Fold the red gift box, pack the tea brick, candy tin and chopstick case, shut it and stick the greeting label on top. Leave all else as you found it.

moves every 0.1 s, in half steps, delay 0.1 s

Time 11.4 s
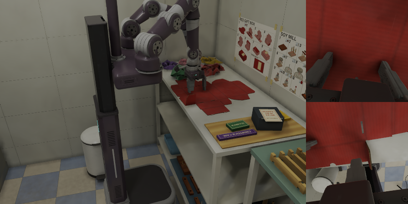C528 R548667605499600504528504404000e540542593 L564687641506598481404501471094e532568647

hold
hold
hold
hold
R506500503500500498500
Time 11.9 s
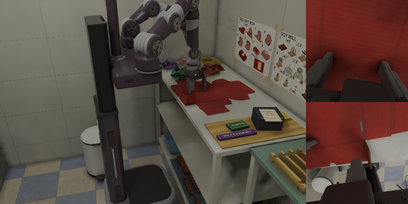C528 R548668605499600503528504404000e540542593 L564687641506598481404501471094e532568647

R519502507503500494500
R535502511505500491500
R551504513506500487500
R568504516506500483500
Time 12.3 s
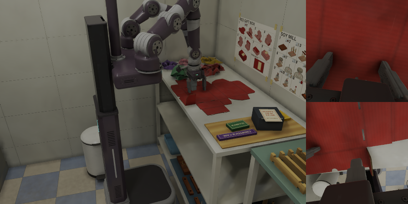C528 R553668606504600506528504404000e540542593 L564687641506598481404501471094e532568647

R585504514505502478500
R598500508501504476500
R605500497496504473500
R609498483489504474500
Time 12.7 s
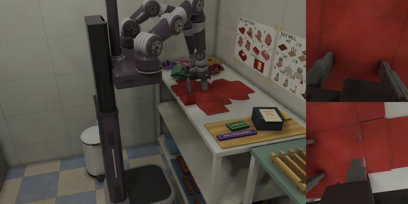C528 R572669609520598508527503404000e545546591 L564687641506598481404501471094e532568647

R607498469485506478500
R601498458482508481500
R586500448479510489500
R569504441478510497500
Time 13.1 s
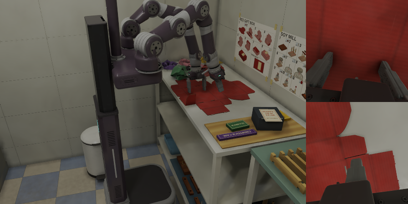C528 R594670601534594497522488403000e551552587 L564687641506598481404501471094e532568647

R551508442479508505500
R533512450484508514500
R518514460491506521500
R508516471499502524500
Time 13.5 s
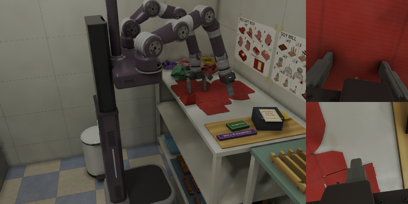C528 R604672590527595482518477404000e557558583 L564687641506598481404501471094e532568647

R500516484505498525500
R496512497511496524500
R497508508515496520500
R496506514516494516500
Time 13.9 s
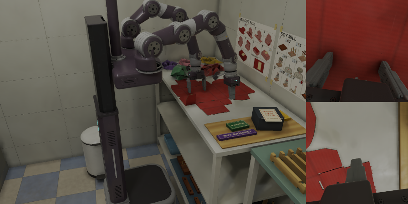C528 R604675588509599487522486404000e561563577 L564687641506598481404501471094e532568647

R498504514516494512500
R500500514515494510500
R501500510511496508500
Re482526485
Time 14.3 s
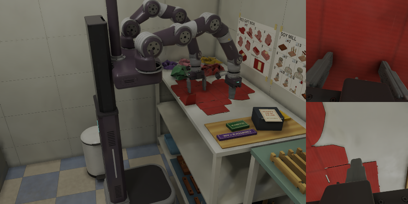C528 R604676591501600498527498404000e563565574 L564687641506598481404501471094e532568647

Re479522489
Re479522491
Re479522491
Re479522491
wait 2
R498528500
R498554502
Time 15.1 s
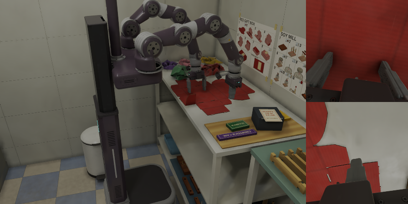C528 R604676591500600500527500404000e563566574 L564687641506598481404501471094e532568647

R498554502
R500538500
R498528500
R500522500
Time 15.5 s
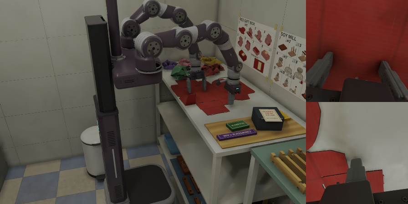C528 R604686592499600500527500404000e564575574 L564687641506598481404501471094e532568647

hold
R500502500
hold
hold
R497500506
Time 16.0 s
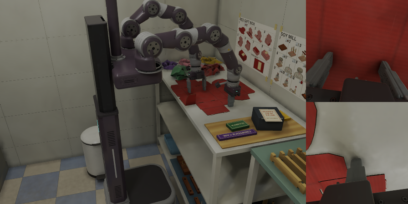C528 R604689592500600500527500404000e565577574 L564687641506598481404501471094e532568647

R494500513
R493500519
R493498519502500500500
R494496511510500501500
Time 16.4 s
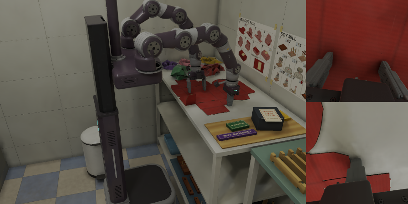C528 R603689594500600500527500404000e564578576 L564687641506598481404501471094e532568647

R497492508518500504500
R495488505523500507500
R495484507529500508500
R495482507531500510500
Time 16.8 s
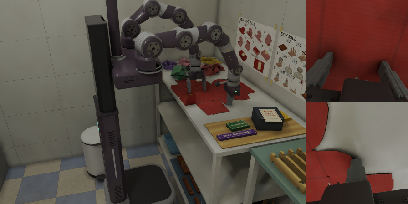C528 R603687595497599513527513405000e565576573 L564687642506598481404500471094e532568647

R494478511531500510500
R492472517527500508500
R491470521522500505500
R488472529
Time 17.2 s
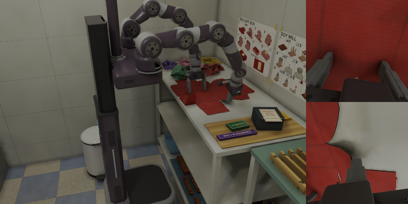C528 R603682597491594533526534410000e567573566 L564687642506598482404501471094e532568647

R485474538500498502500
R481482552492498499500
R477492563488500498500
R476506567486500498500
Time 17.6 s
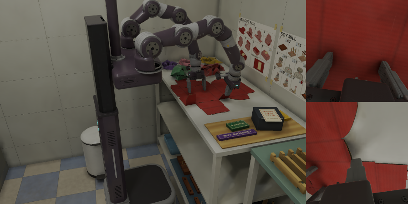C528 R601675604492594532526533409000e565568569 L564687641506598482404501471094e532568647

R479520566482500496500 L499512496
R488512559483500494500
R485518550483500494500
R488530541485500494500
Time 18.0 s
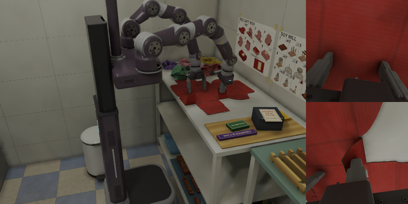C528 R596679618494598519527520406000e560570582 L564687641506598481404501471094e532568647

R491538533486500496500
R495538520490500497500
R497530508492500497500
R498516502
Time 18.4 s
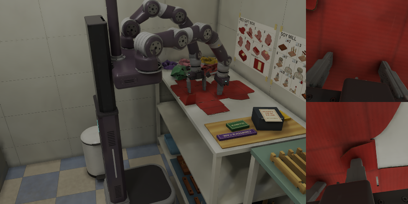C528 R595686624497599510527510404000e556579589 L564687641506598481404500471094e532568647

hold
hold
R500500500
R500482498
R501460494
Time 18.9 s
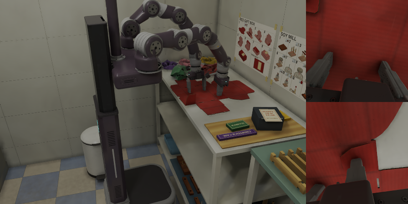C528 R595687624497600509527509404000e556582590 L564687641506598481404500471094e532568647

R502442488498500500500
R504432484496500499500
R504432484494500499500
R499442480492500499518
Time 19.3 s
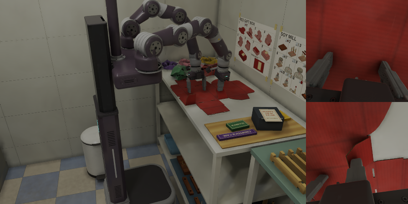C528 R595676622498600508527508404000e556570589 L564687641506598481404500471094e532568647

R469464461494500499500
R438486441496500499530
R430502425500500500500
R443508415502500502507
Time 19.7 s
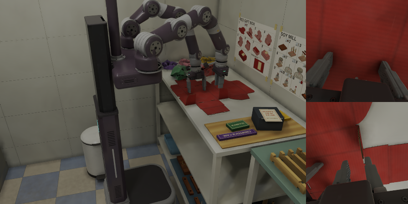C528 R589668614500600504527504404033e554556587 L564687641506598481404500471094e532568647

R469516405502500502500
R490524398504500503507
R500526397506500503500
R504530402504500503503
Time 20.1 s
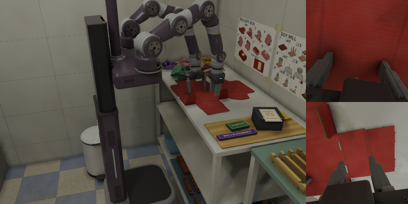C528 R581671594499600506527506404047e557551577 L564687641506598481404500471094e532568647

R503548420502500502500
R500564443502500502500
R498558471
R499540492
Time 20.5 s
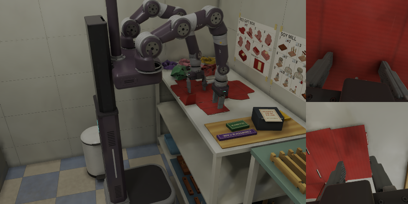C528 R582681577497599510527510404050e564558565 L564687641506598481404500471094e532568647

R498528500
R500522500500500498500
R500514500
hold
